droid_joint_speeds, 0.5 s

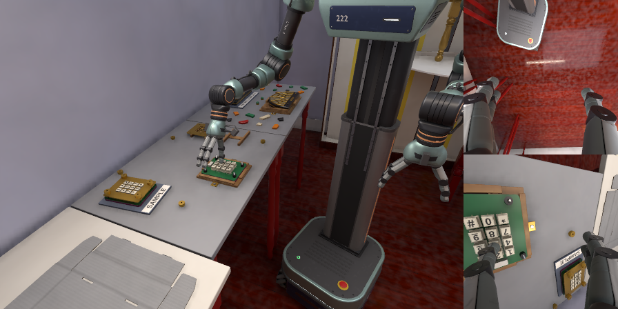R joints -7 21 97 29 -63 -17, 482 -316 88, 44 14 -89, 84 28 46, 126, tips 0 -75 145, 12 74 147, -12 74 147. L joints -28 5 128 4 -99 -75, 260 251 116, 0 0 -100, -21 98 0, 126, tips 0 75 145, 12 -74 147, -12 -74 147. Torso joints 924. Base. Camera 1011 319 621, -60 -60 -53, -68 73 -6

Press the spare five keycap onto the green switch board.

[0.02, -0.01, -0.04, 0.00, 0.02, -0.02, 0.06, 0.000, 0.000, 0.000, 0.000, 0.000, 0.000, 0.000, 0.000, 0.000, 0.00, -0.01, 0.00, -0.01, 0.00, 0.00, 0.00, 0.000, 0.000, 0.000, 0.000, 0.000, 0.000, 0.000, 0.000, 0.000, 0.000, 0.000, 0.000, 0.000]
